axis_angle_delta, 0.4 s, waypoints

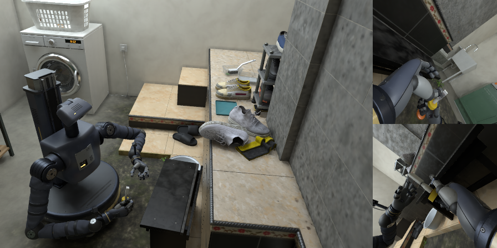R 412 0 354, -20 97 12, 98 18 13, 0, tips 68 96 77, 21 56 93, 5 46 87, -12 44 81, -29 48 74. L 434 65 475, 22 -98 0, -98 -22 0, 37, tips 15 -21 124, 24 -72 125, 7 -72 125, -10 -41 66, -21 -39 60. Base. Camera 1162 -877 1564, -36 77 -53, 89 46 6

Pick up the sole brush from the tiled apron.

right position: 0.0 0.0 0.3; rotation: -0.97 -0.24 0.07 0.1; thumb: -0.3 0.0 0.2; index: 0.1 -0.1 -0.4; middle: 0.0 0.0 -0.4; ring: 0.0 0.0 -0.3; little: 0.0 0.0 0.0
left position: 0.0 0.0 0.4; rotation: -0.40 -0.50 0.77 0.1; gripper: 3.6; thumb: 0.1 0.0 0.0; index: 0.0 0.0 0.0; middle: 0.0 0.1 0.0; ring: 0.0 0.0 0.0; little: 0.0 0.0 -0.1
